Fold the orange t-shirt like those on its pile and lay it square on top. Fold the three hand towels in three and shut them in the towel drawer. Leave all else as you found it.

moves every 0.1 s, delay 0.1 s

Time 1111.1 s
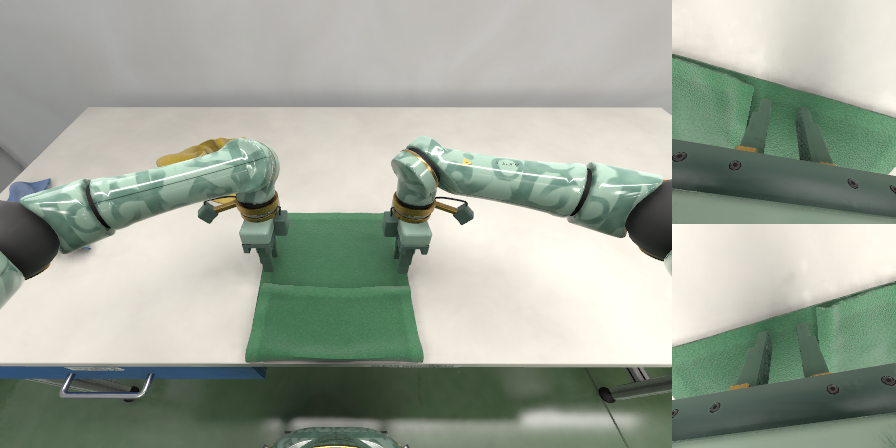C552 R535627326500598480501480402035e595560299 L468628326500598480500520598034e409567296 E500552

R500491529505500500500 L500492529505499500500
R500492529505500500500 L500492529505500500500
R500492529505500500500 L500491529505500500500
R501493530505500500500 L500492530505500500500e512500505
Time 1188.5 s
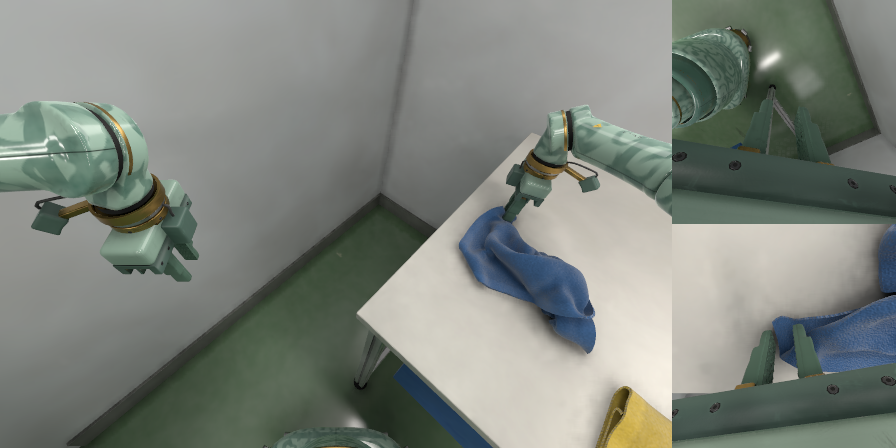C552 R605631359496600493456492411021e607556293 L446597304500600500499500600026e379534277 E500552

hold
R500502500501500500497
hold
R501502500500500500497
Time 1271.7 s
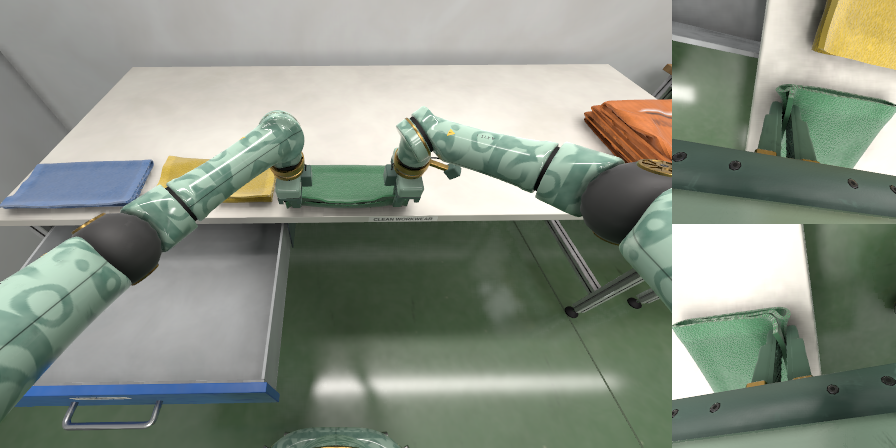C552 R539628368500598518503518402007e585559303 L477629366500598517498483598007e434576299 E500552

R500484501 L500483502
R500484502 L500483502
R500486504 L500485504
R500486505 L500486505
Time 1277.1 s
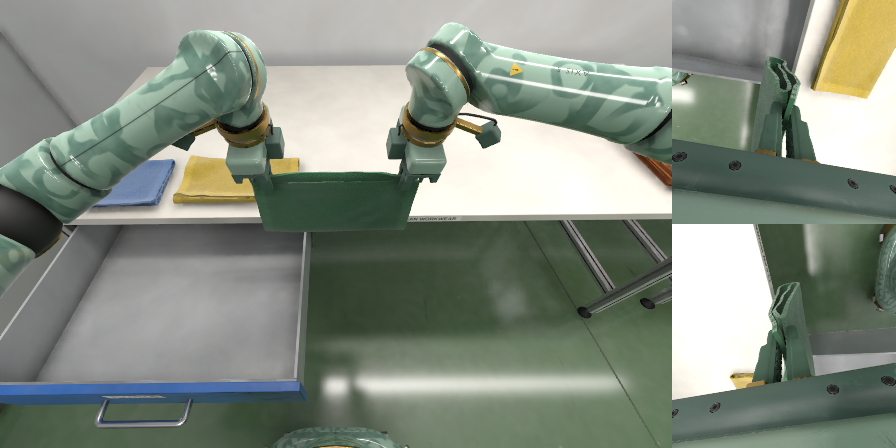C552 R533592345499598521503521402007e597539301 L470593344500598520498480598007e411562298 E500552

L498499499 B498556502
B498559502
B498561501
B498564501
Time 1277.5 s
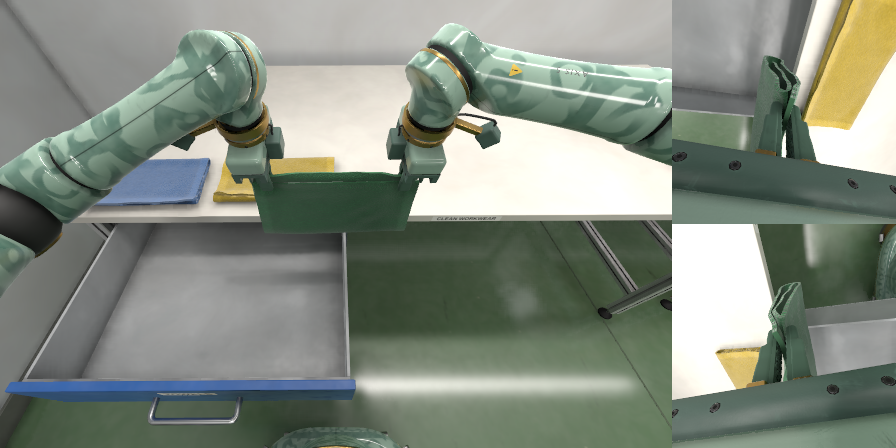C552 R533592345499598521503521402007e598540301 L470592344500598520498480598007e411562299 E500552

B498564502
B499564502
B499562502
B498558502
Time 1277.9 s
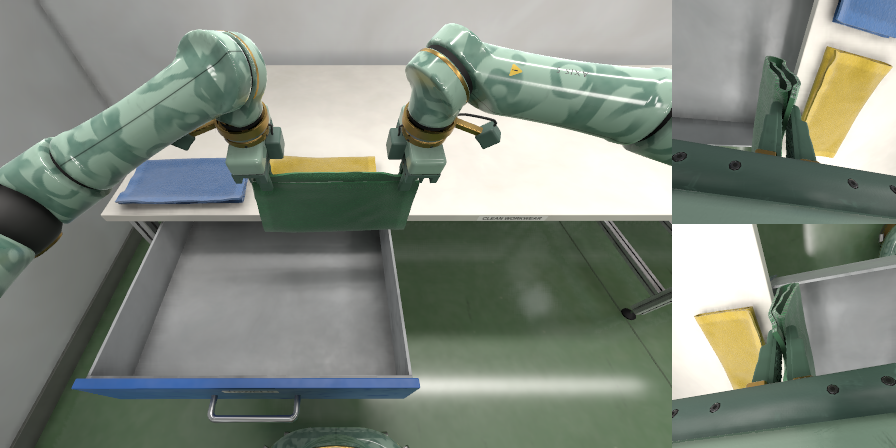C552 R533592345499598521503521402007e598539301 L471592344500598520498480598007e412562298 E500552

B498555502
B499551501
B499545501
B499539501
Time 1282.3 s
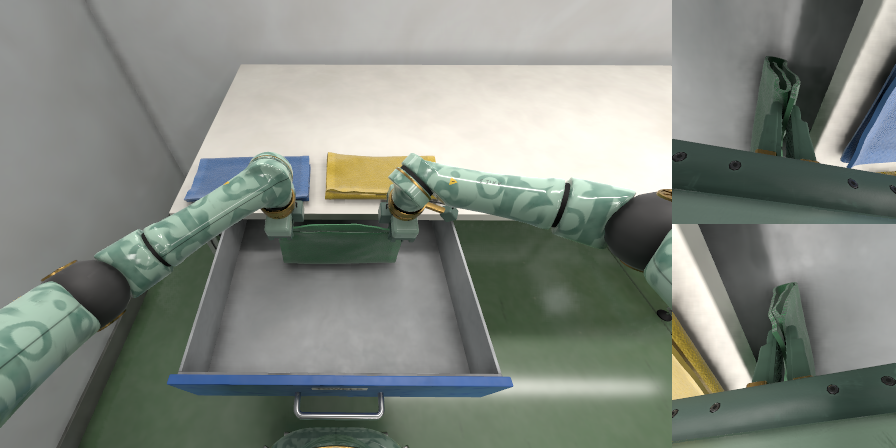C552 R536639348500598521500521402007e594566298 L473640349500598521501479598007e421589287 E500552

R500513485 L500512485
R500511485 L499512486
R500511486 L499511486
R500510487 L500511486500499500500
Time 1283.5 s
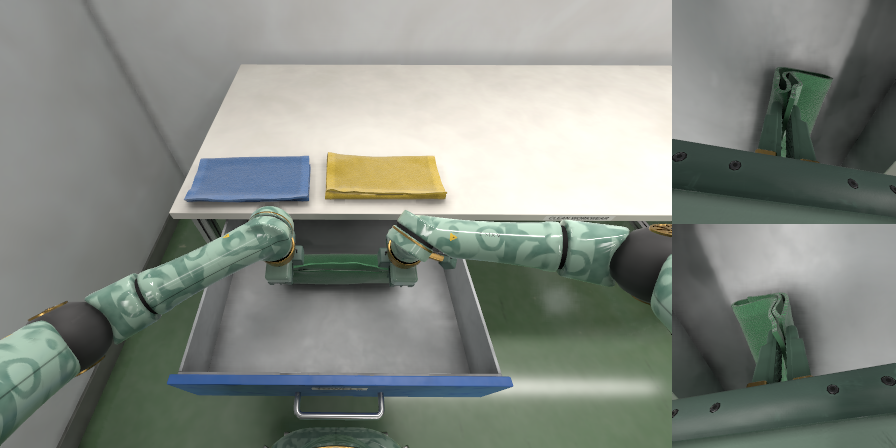C552 R536654331500598520500520402007e597575292 L473655331500598520500480598007e416597276 E500552

R500513484 L500513484
R500514484499500500500 L499513484
R500512485 L500512485499500500500
R501507490 L500507491
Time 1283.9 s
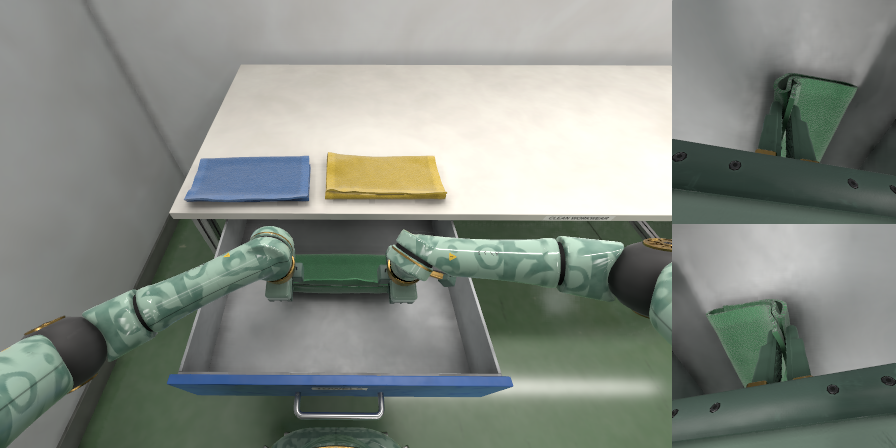C552 R536660325500598519500519402007e598578289 L473660325500598520500480598007e415599272 E500552

L500503496
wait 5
L499500500
hold
hold
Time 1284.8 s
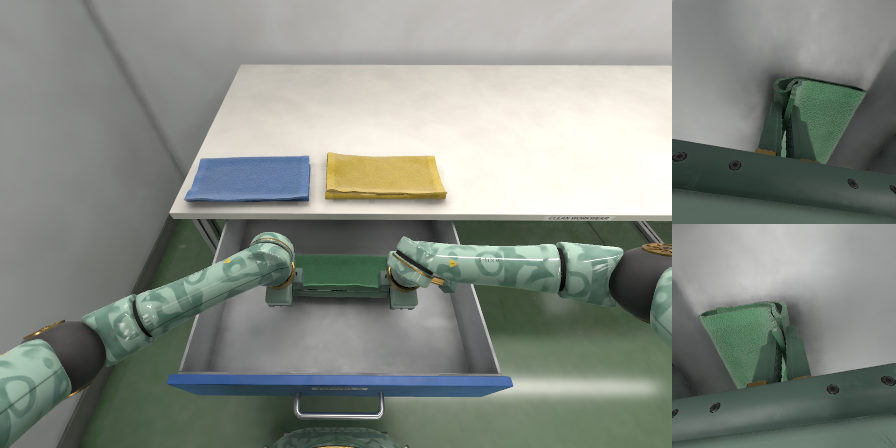C552 R536660324500598519500519402007e598579289 L473661324500598519500481598007e414600272 E500552

hold
R500503495 L500503495
R500507491499501500500 L500507491
R500509488 L499509489499500500500
R499509488 L499509488
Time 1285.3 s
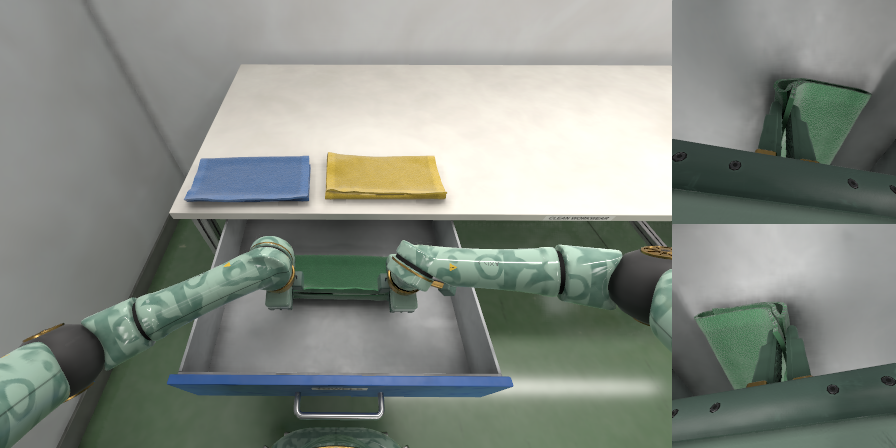C552 R536662321500598519499519402007e598580288 L473663321500598519500481598007e414601270 E500552

R500509489499500500500 L499509488
R500508489 L499508490
R500505493 L500505494
L500502497499500500500
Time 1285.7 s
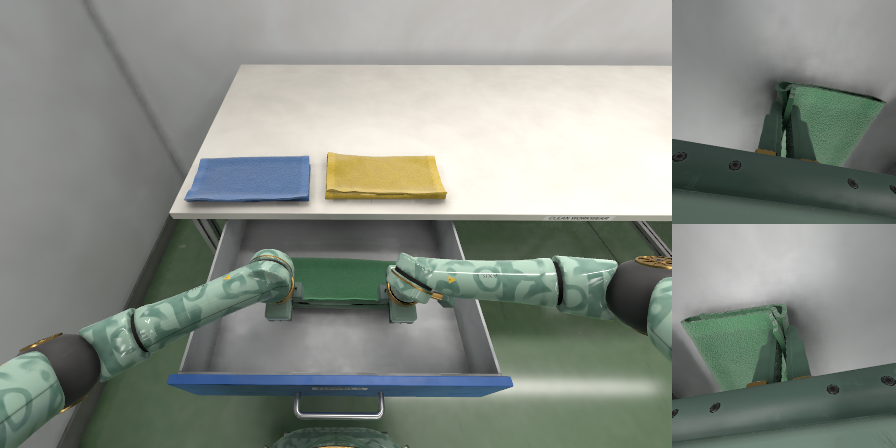C552 R536666317500598518500518402007e598582286 L473667317500598518500482598007e413602268 E500552

hold
hold
R500500499500500499521 L500499500500500500521
hold
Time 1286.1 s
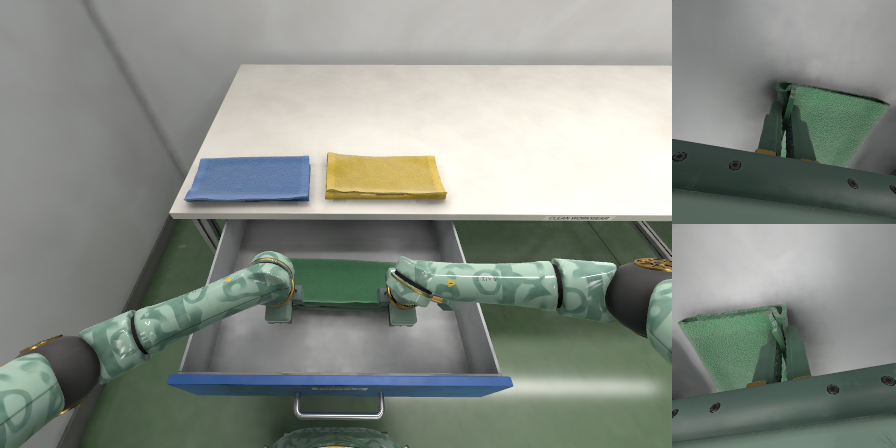C552 R536666317500598518500518402010e598583286 L473667317500598517500483598007e413602268 E500552

R500499500500500500500
hold
hold
hold
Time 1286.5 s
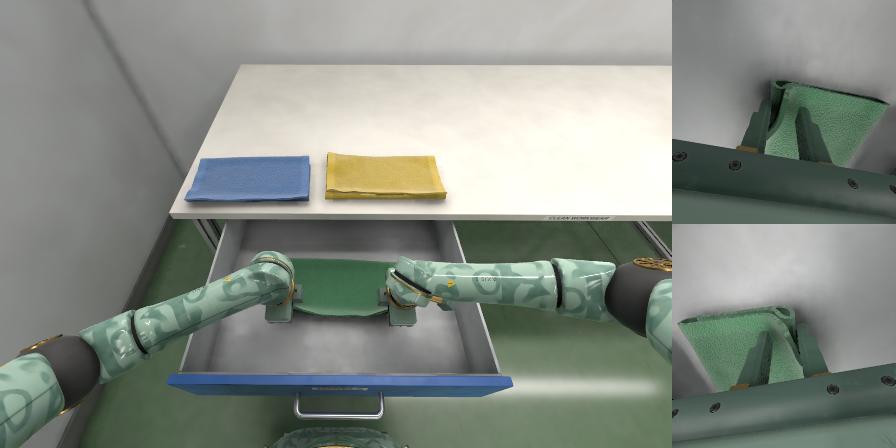C552 R536666317500598518500518402028e598582286 L473667317500598517500483598028e413602268 E500552

R500500495498500500500 L500500495499500500500
R500500491497500500500 L500500491497500500500
R500501489496500500500 L500501489496500500500
R500501489496500500500 L500500489496500500500
R500500489496500500500 L500500489496500500500
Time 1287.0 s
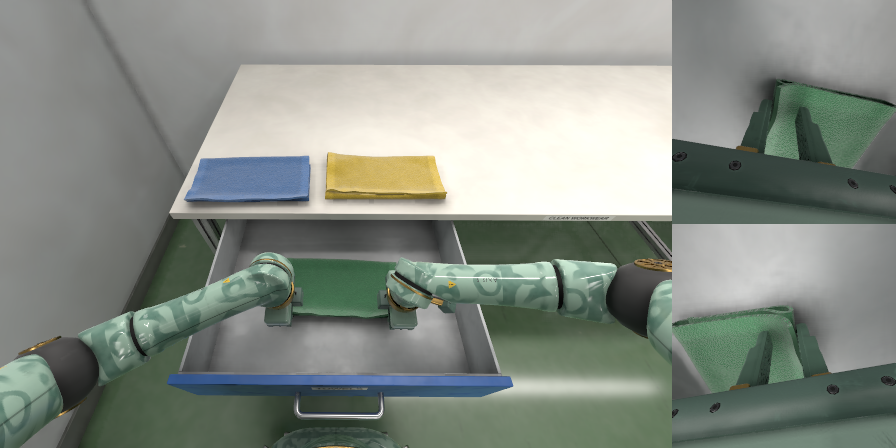C552 R536667313500599513500513401028e598583286 L473668313500599513500487599028e413602267 E500552

R500500489496500500500 L500500490496500500500
R500500488495500500500 L500500488495500500500
R500499487494500500500e501497502 L500500487494500500500
R500499486494500500500 L500499486494500500500
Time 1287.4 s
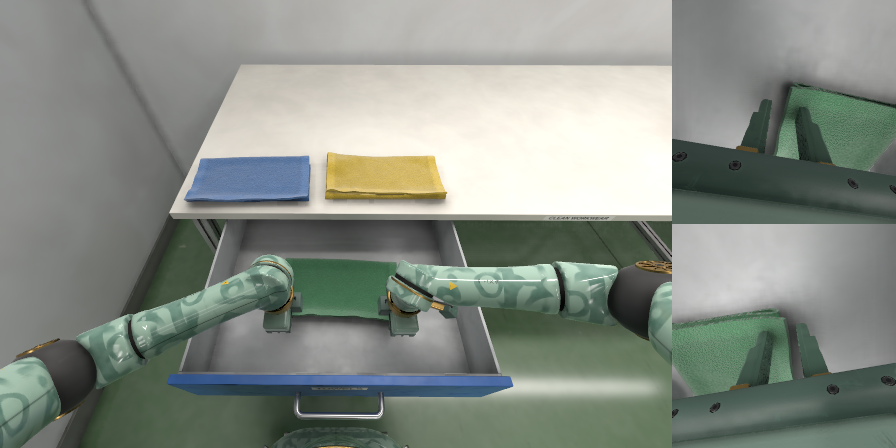C552 R536667308500600507500507400028e599582286 L473668308500600507500493600028e413602266 E500552

R500499487495500500500 L500499487495500500500
R500499492497500500500 L500499492497500500500
hold
L500500499499500500500
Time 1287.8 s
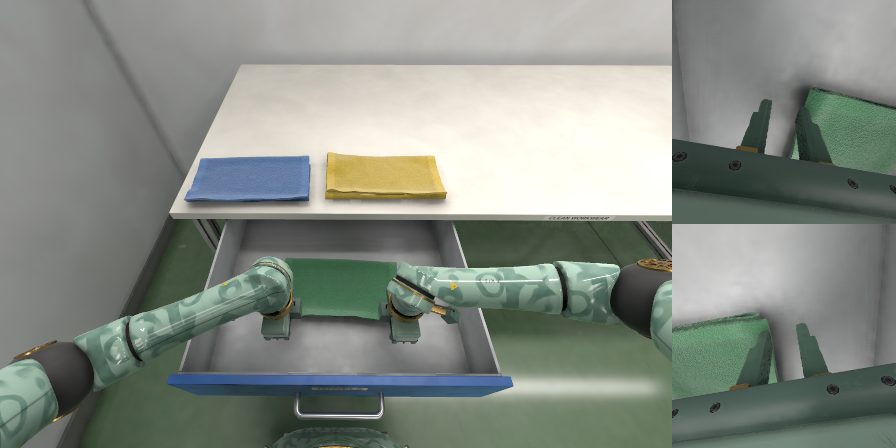C552 R536667304500600501500501400028e599582286 L473667304500600501500499600028e412602266 E500552

hold
hold
R500490502 L499490502
R499481504 L499480504
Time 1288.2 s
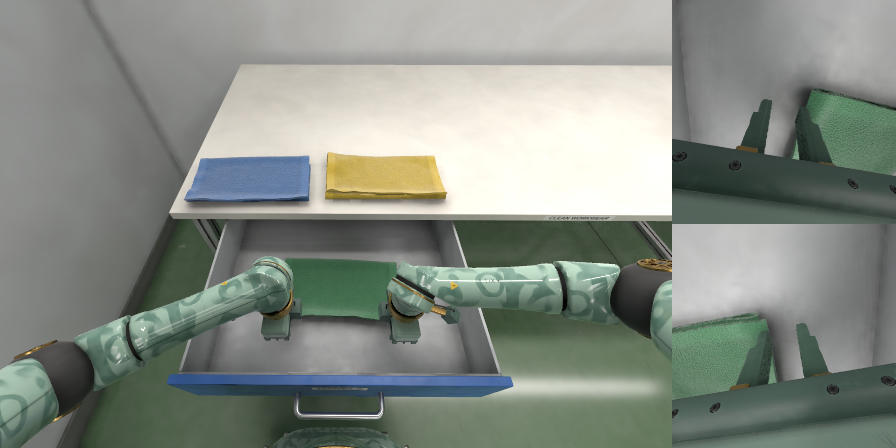C552 R536666304500600500500500400028e599582286 L473667304500600500500500600028e412602267 E500552

R498476505 L498476505
R499477504 L498477505
R499476507 L498476507501500500500
R500476509501500500500 L500476510
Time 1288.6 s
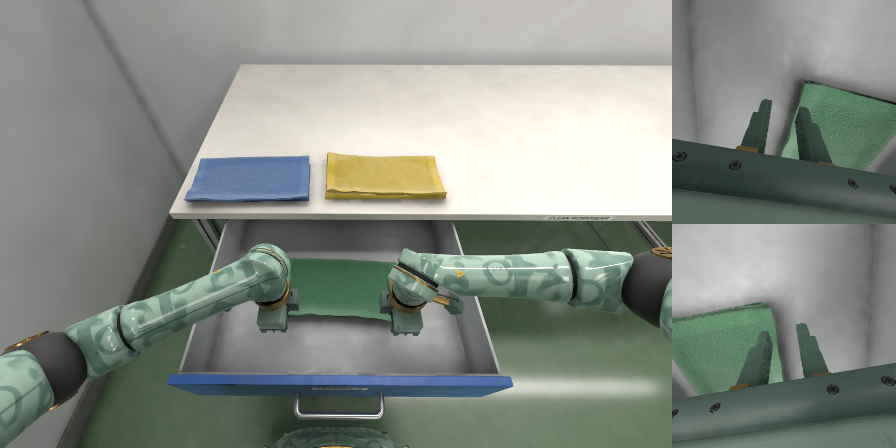C552 R535657306500600501500501400028e601577288 L472657307501600500500500600028e410599270 E500552

R500476512 L500476511501500501500
R500477512501499500500 L500477511502500501500e502493510
R501477511501500500500 L500477511e501493509
R500478510502500500500 L501478510501500500500
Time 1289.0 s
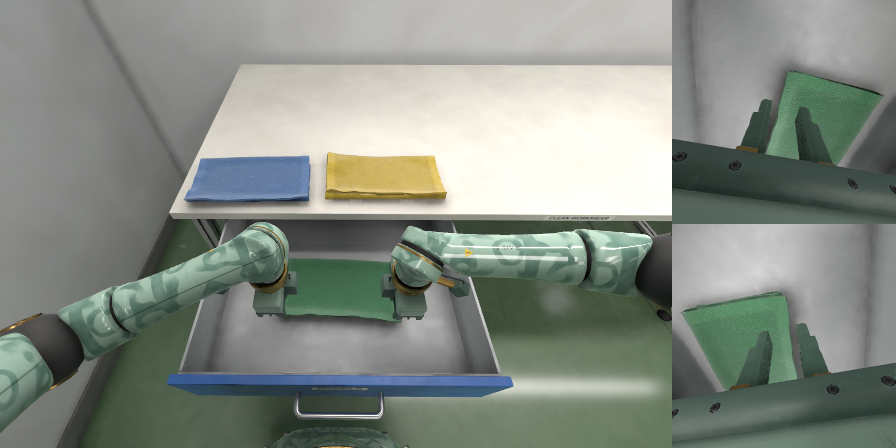C552 R535646311500600502500502400028e602571291 L472647311500600503500497600028e410595274 E500552

R500486506 L501486506501501500500
L500495502
R500499500 L499499500500500500500
hold
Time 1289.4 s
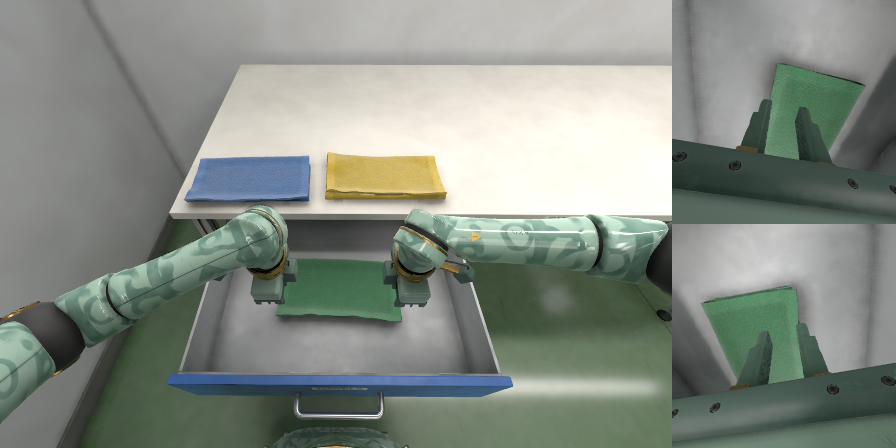C552 R535642313500600504500504400028e602569292 L473643314500600504501496600028e410594276 E500552

R500498501500500500516 L500498501500500500516
R501489510501500500500 L502489509501500500500
R503478519503500500500 L503478518503500500500
R504473522503500500500 L503473523503500500500
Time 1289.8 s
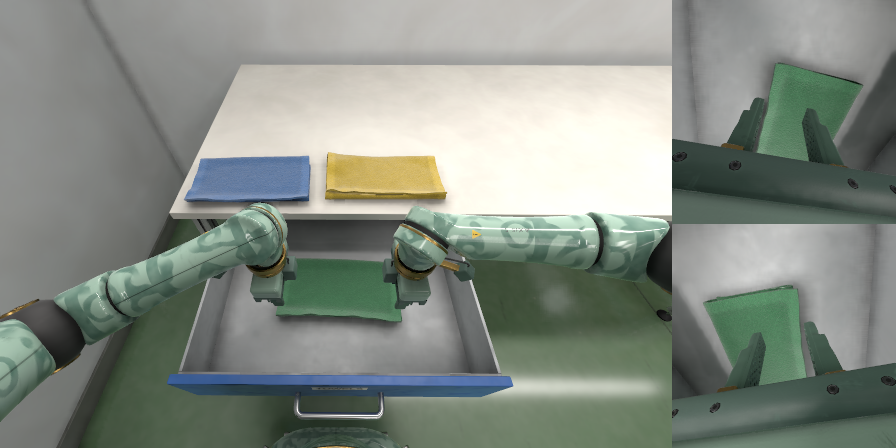C552 R535638317500600505500505400044e603566293 L473639316500600505500495600044e411591279 E500552

R503473522503500500500e501480507 L503473523503500500500
R503473523503500499500 L503472522503500500500
R503473524503500499500 L503473523503500500500
R504479528503500500500 L504479528503500500500
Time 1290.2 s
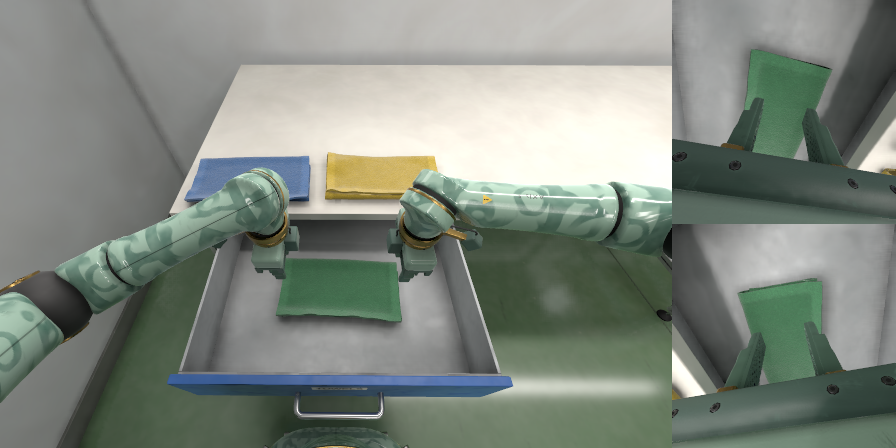C552 R537627326500600509500509400044e603559296 L474628326500600509500491600044e413585287 E500552

R504484533503500500500 L504484533503500500500e515493513
R503488535503500500500 L504487534503500500500
R503488535503500500500 L504488534503500500500
R504488534503500500500 L504488535503500500500
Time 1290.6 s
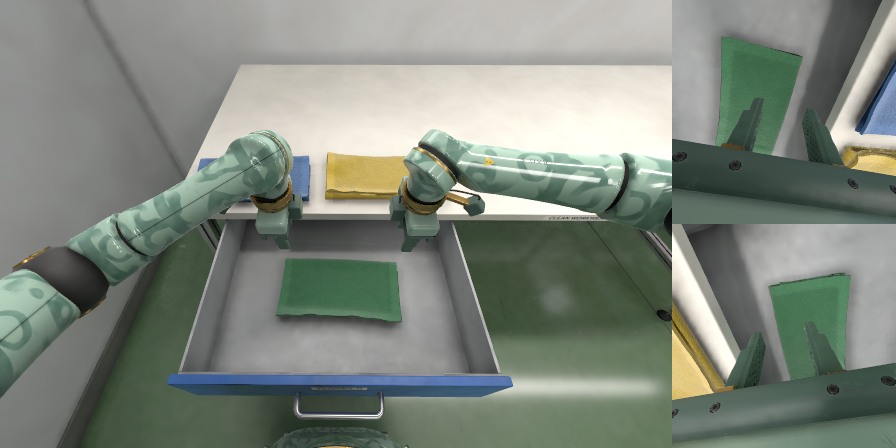C552 R538620340500599513500513401044e600555298 L476621340500599513500487599044e419581292 E500552

R504487534503500500500 L504488534503500500500
R504487535503500500500 L504488534503500500500
R503488533 L504488532503500500500
R502493520502500500500 L502492521
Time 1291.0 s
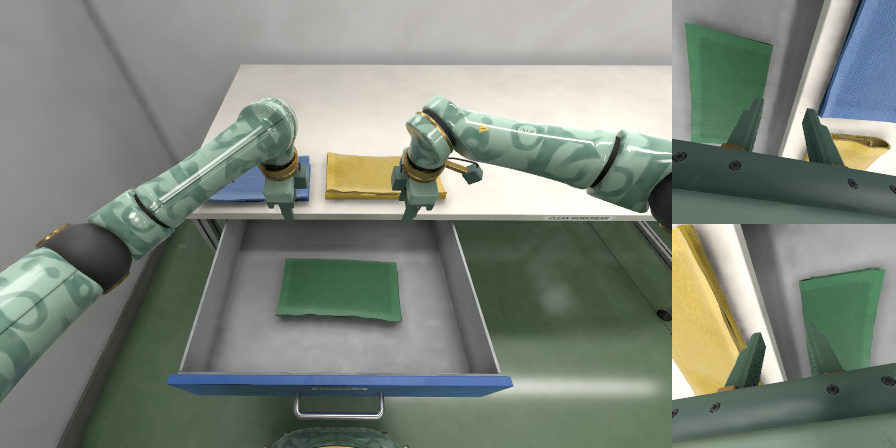C552 R540615355500599516500516401044e595552301 L477616355500599516500484599044e427576298 E500552

hold
R500499500
hold
hold
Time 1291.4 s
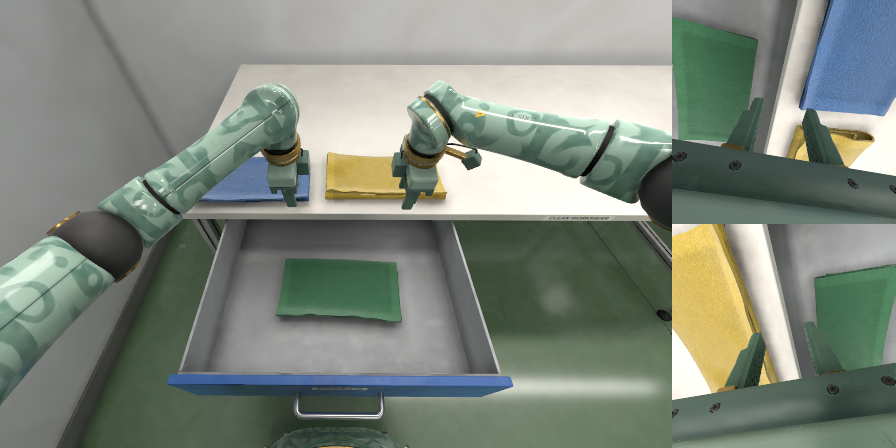C552 R540614358500598517500517402044e594552302 L478615359500599517500483599044e428575298 E500552

B501491499
B502477498
B503464498
B503457497
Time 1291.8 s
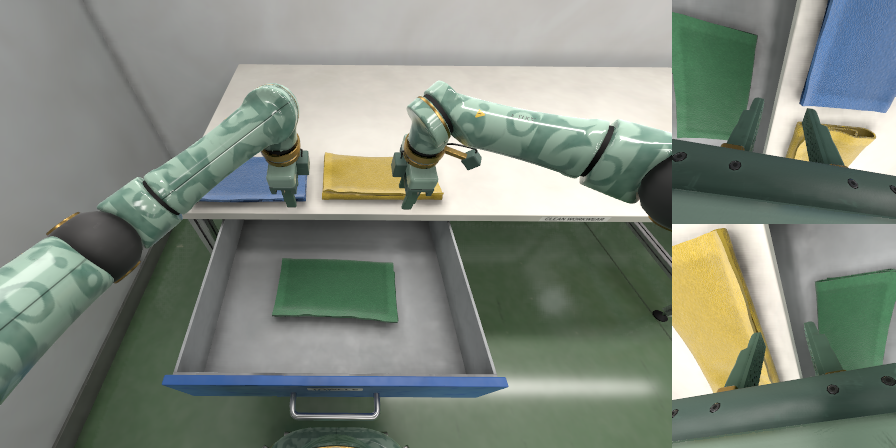C552 R541614358500598518500518402044e597552302 L478615359500599517500483599044e431575299 E500552

B503457497
B502466498
B501480499
hold
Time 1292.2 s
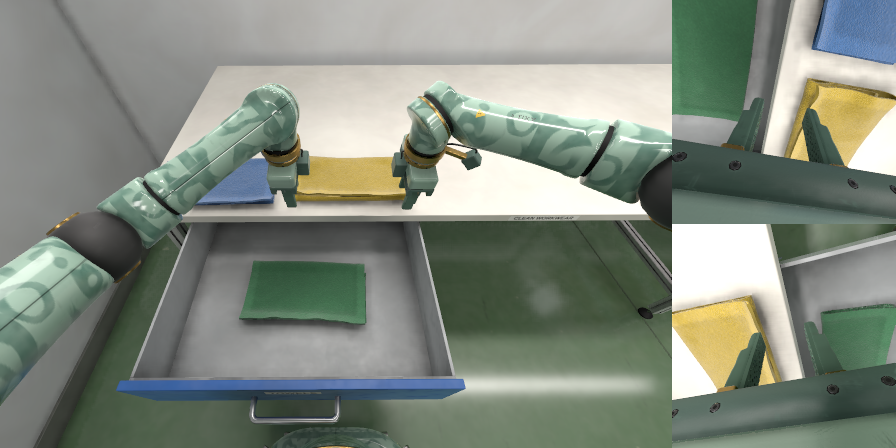C552 R540614358500598518500518402044e594552301 L477615358500599517500483599044e428575298 E500552

hold
hold
hold
hold
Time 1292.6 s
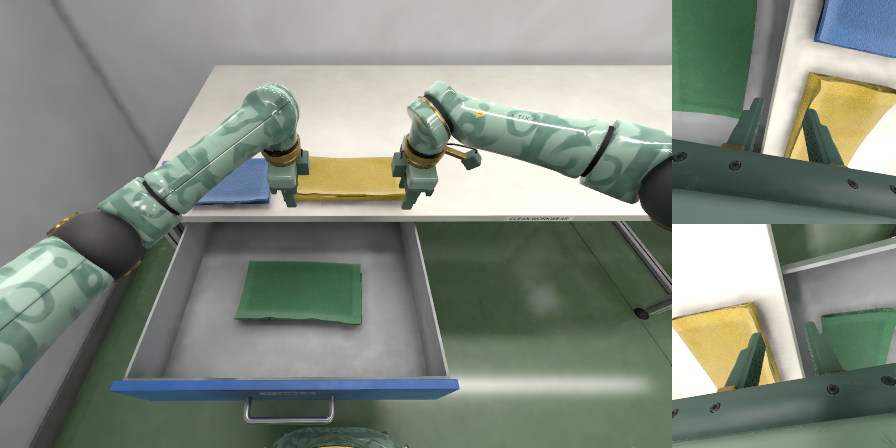C552 R540614358500598518500518402044e594552302 L478615358500599517500483599044e428575298 E500552

hold
R499500501 L499500501
R499505510 L500505509
R499511519 L500510518
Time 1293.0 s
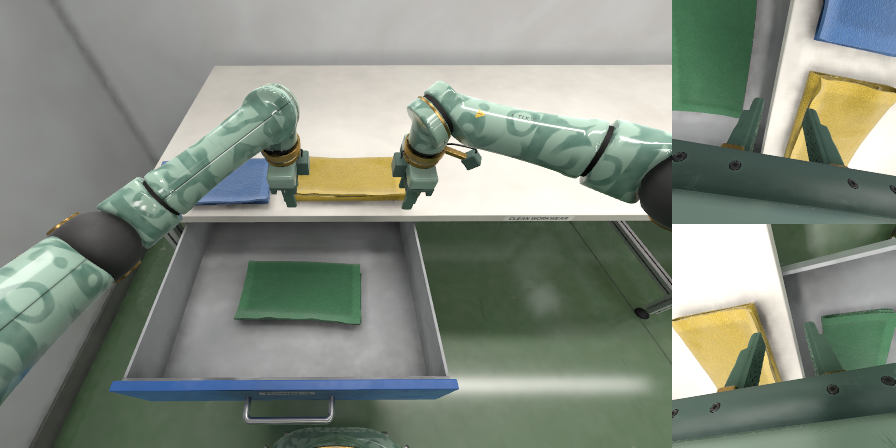C552 R540614359500598518500518402044e593552302 L478615359500599517500483599044e429575299 E500552

R498514524 L498513524
R498513525 L498513525
R498512524 L499513524501499500500
R498511523501499500500 L500512522
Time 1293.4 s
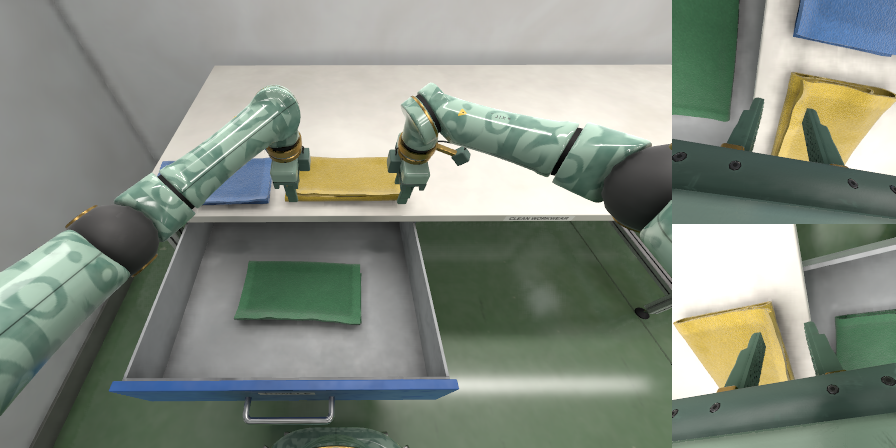C552 R540620369500599517500517401044e583555305 L477621369500599517500483599044e437573301 E500552

R499507514 L500507513
L500502505
R500499500
hold
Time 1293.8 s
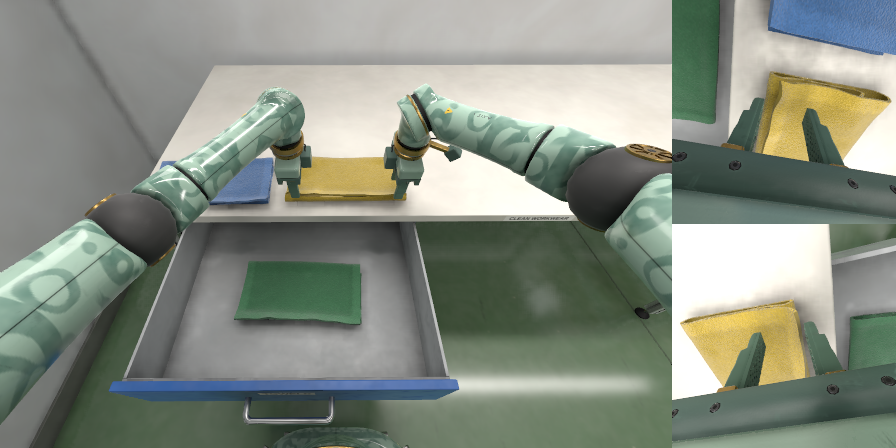C552 R539623374500599517501517402044e579556306 L477624374500598517499483598044e441571302 E500552

hold
hold
hold
hold
hold
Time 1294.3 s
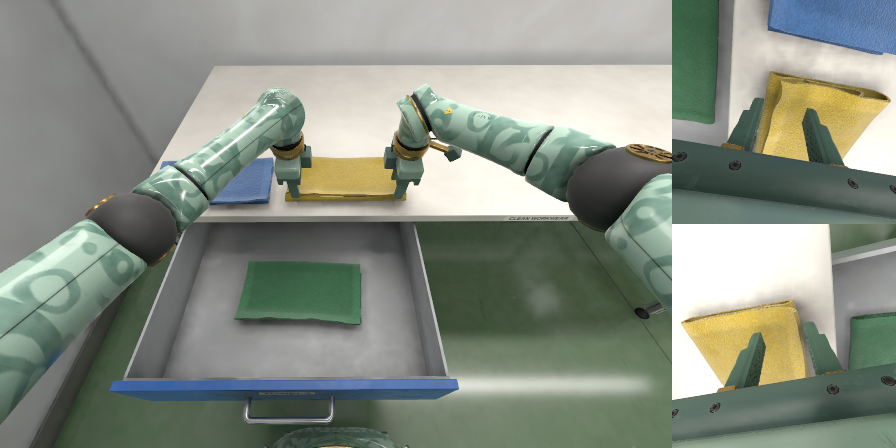C552 R539623374500598518501518402044e579556306 L477624374500598518499482598044e440571302 E500552

R499505501500500500504 L500504500500500500504
R499509503 L499509500
R499511504 L499511500500499500500
R499510503500499500500 L499510501
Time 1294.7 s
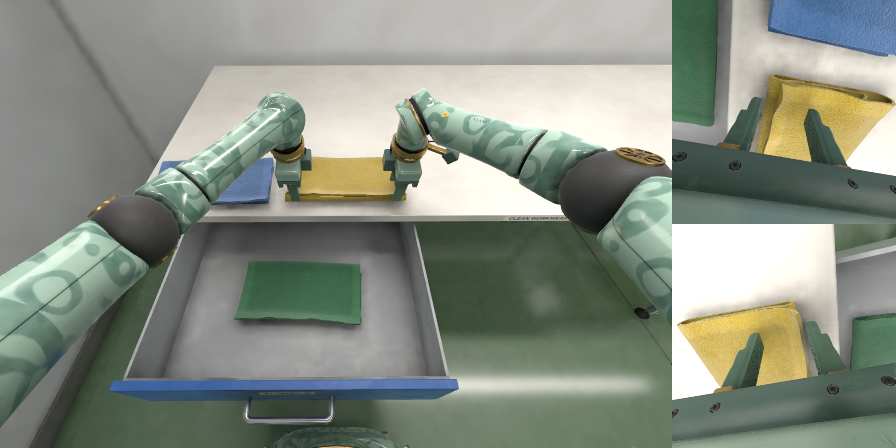C552 R539626375500598517501517402048e577558306 L477627374499598517499483598048e441572301 E500552

R499507501 L499506500
hold
R500499500
hold
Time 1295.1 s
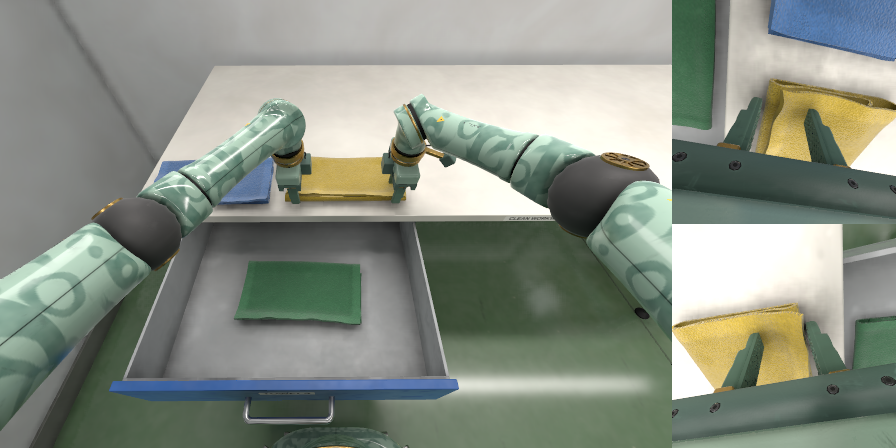C552 R539628376500598517502517402048e575559306 L476629374499598518499482598048e442572301 E500552

R500500500 L500500500
R500505500 L501505500
R500509500 L502509500
R500507500 L501508500
hold
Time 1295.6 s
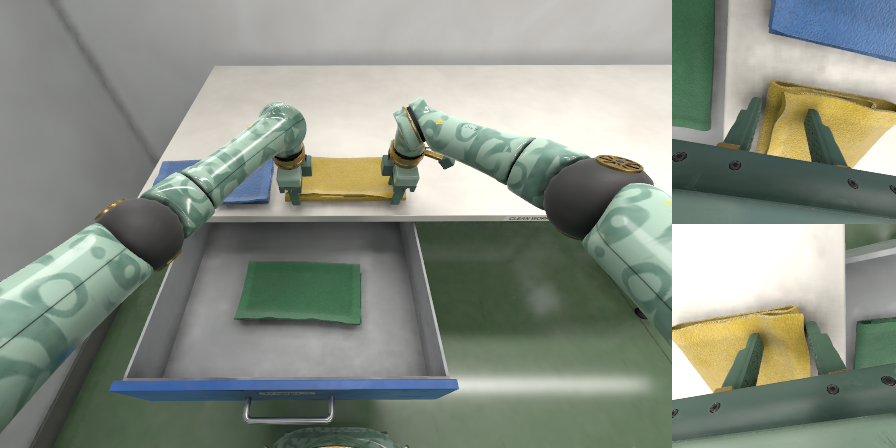C552 R539631376500599517502517402048e574561305 L477631374499598518499482598048e443573301 E500552

hold
hold
R500500499500500500497 L500500499500500499497
R500500499
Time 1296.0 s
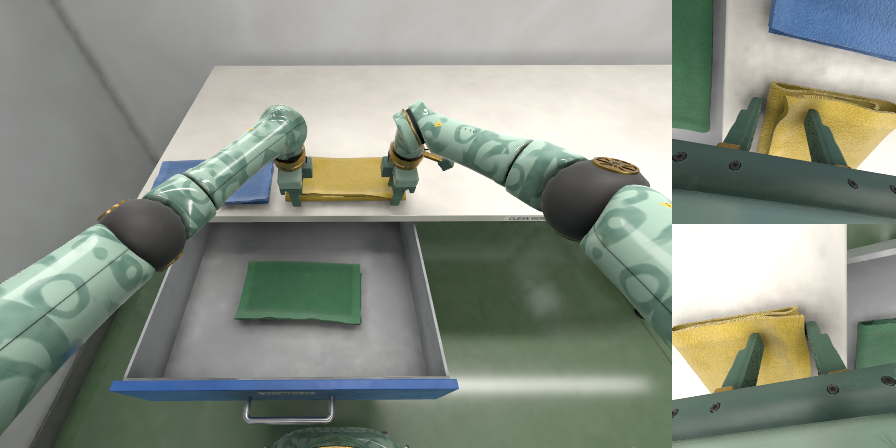C552 R539631376500598518502518402048e574561305 L477632374500598518499482598045e442573301 E500552

R500500500500500500508 L500500499500500500497
R500501500499500500497
L500500500499500500497
R500500499500500500497
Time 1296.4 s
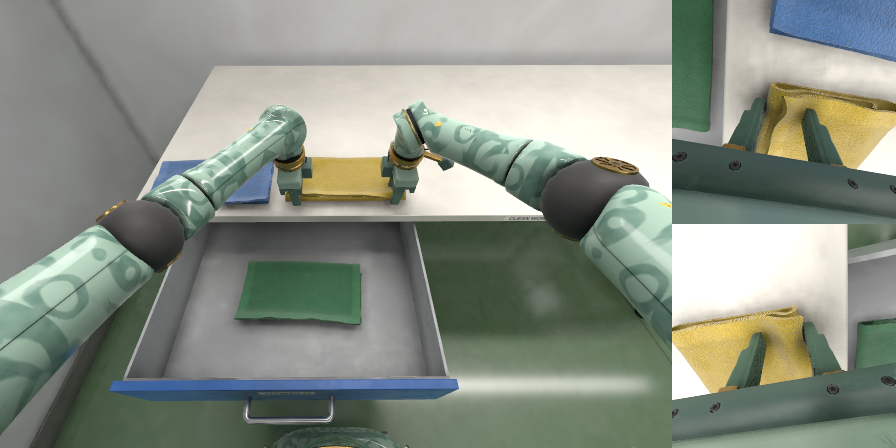C552 R539631376500599517502517402043e574561306 L477632374500598518499482598039e443573301 E500552

L500500500500500500497
R500501499500500500497
L500500499500500500497
R500500499499500500497
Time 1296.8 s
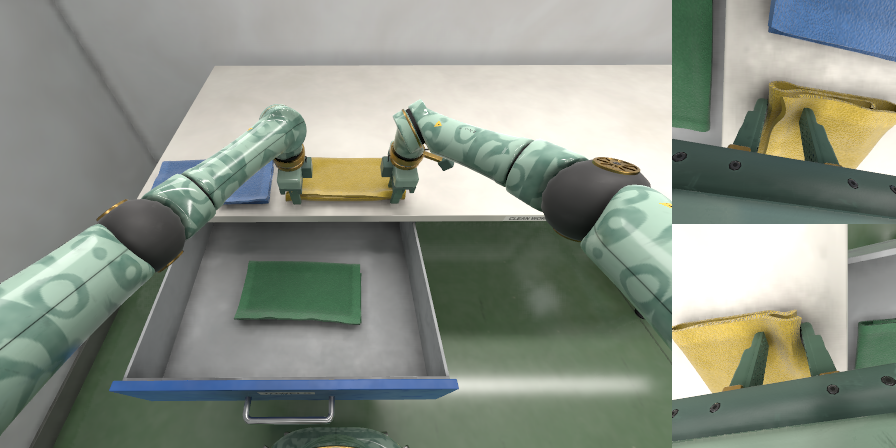C552 R539631376500598518502518402037e574561305 L477631375500598518499482598034e443573301 E500552

L500500499500500500497
R500501499500500500497
L500501500500500500497
R501501499500500500497
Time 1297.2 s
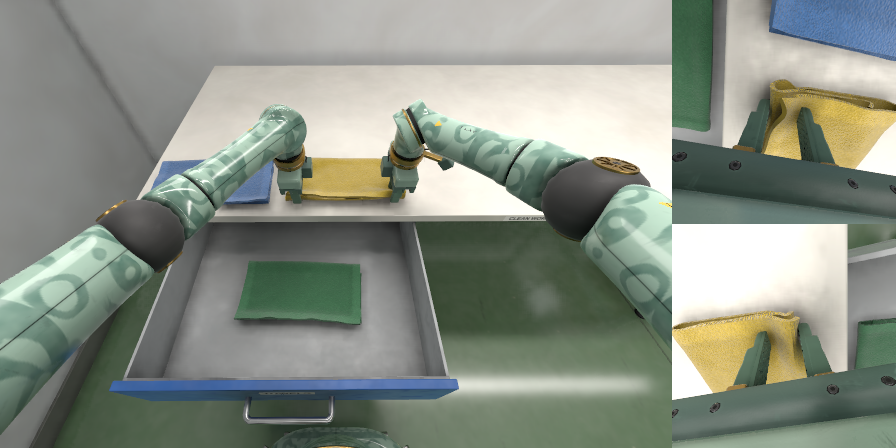C552 R539631376500598518502518402032e574561306 L477632375500598518499482598029e442573301 E500552

L500500499499500500497
R500501499499500500497
L500501500500500500497
R501501499499500500497
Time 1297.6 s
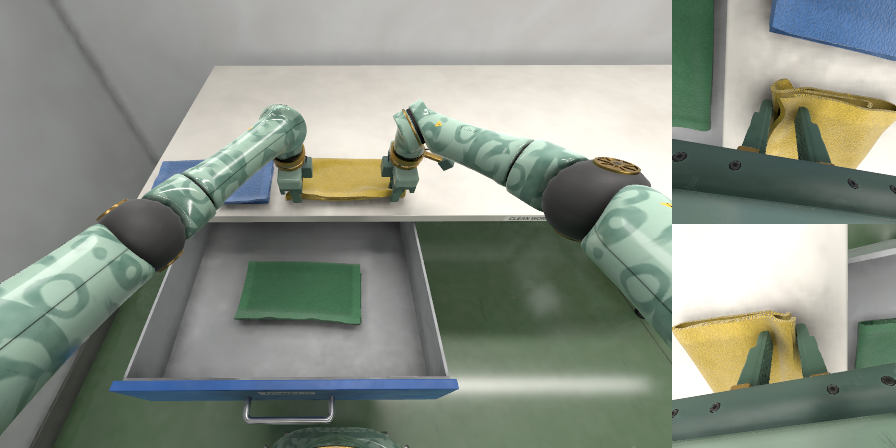C552 R539630376500598518502518402027e574561306 L477631375500598518499482598024e443573301 E500552

L499501499500500500497
R500501499500500500497
L499501499499500501497
R501501499500501500497
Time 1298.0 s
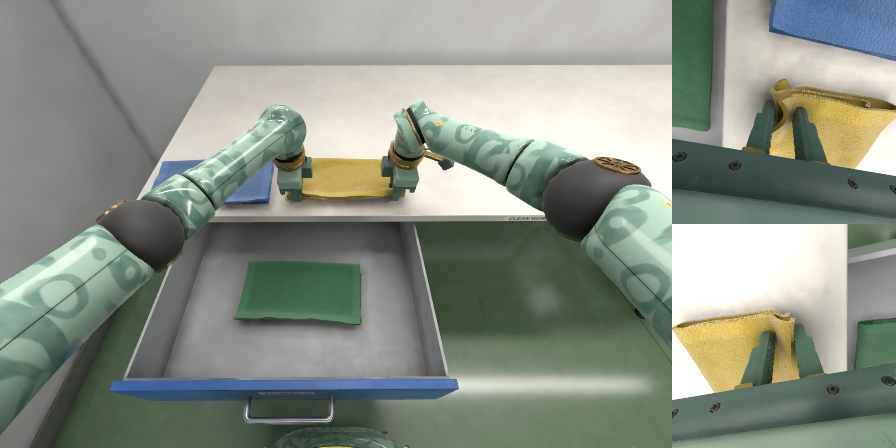C552 R539630376500598518502518402022e575561306 L477631374500598518499482598019e443573301 E500552

L500501500500500500497
R501502499499500500497
L500501499500500500497
R500502499499500500497
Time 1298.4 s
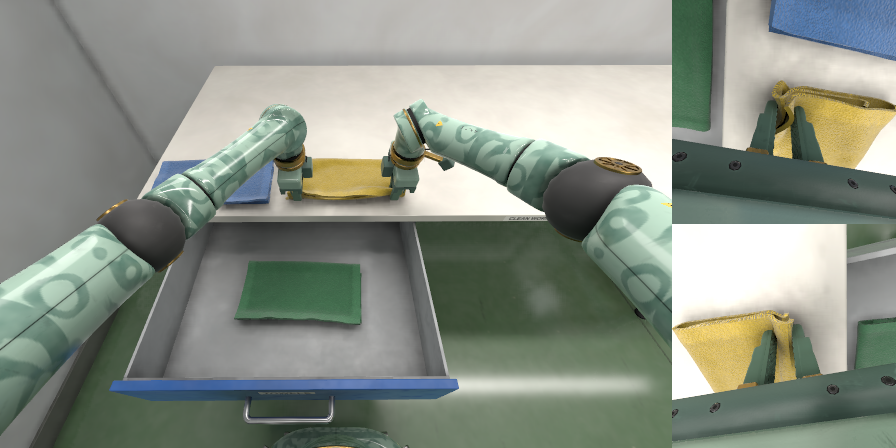C552 R539630376499598518502518402019e575561306 L477631375500598518499482598015e443573301 E500552

L499501500499500500497
L499501500
hold
hold
R501501499500500499492 L499501500500500500493
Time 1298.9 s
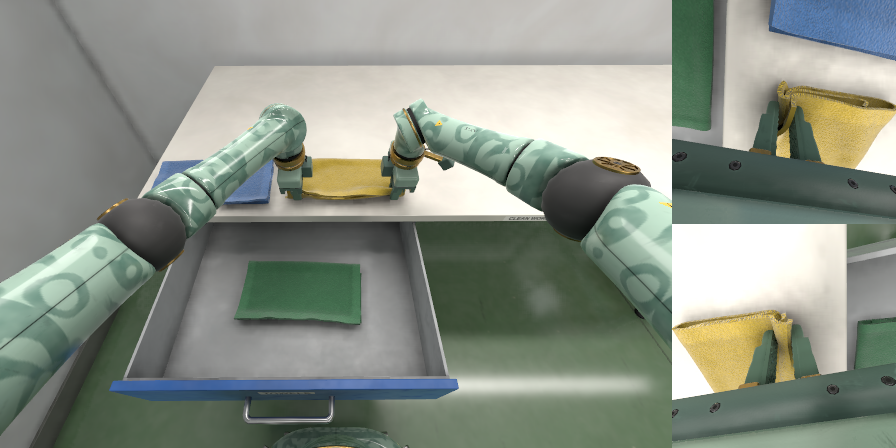C552 R539630376499598518502518402017e574561306 L477631375500599517499483599013e443572301 E500552

R501502499500500499492 L499501500500500500493
R501502499500500500494
R501502499499500500494
R501502499499500500495
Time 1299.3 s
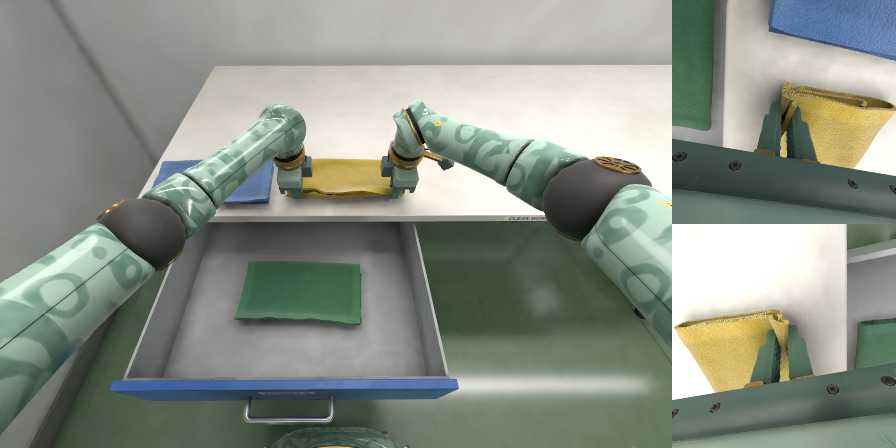C552 R539630376500598518502518402010e575560306 L477631375501598517499483598008e443573301 E500552

R500502500499501500495
R501502500500501500495
hold
R501502499
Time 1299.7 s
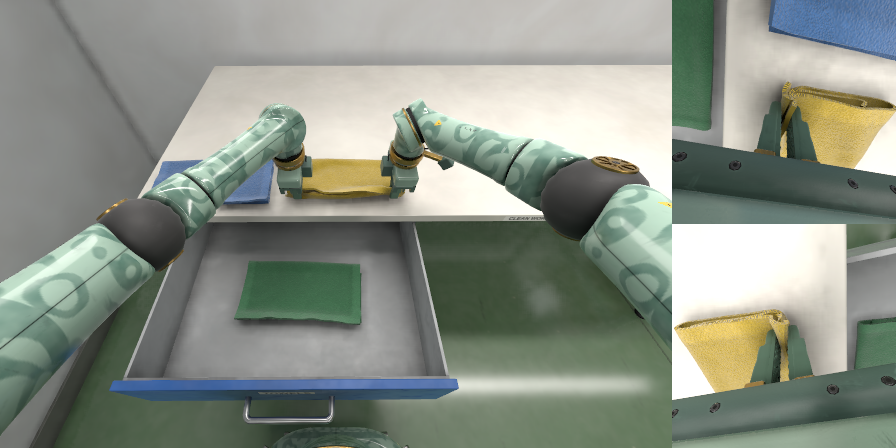C552 R539630377500598518502518402010e574560306 L477631375501598517499483598008e443573301 E500552

hold
hold
R501496501499500500500 L500495501500499501500
R501489502 L500489502
